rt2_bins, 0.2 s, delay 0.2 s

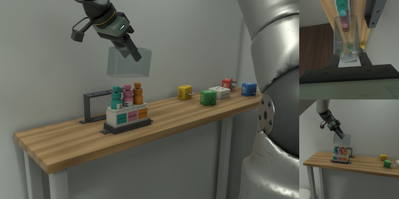R 614 -152 213, 3 -63 -78, 100 -2 5, 47. Camera -118 373 343, 75 -61 -28, -63 -78 1

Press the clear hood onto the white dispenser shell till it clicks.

0 128 129 126 126 129 128 166
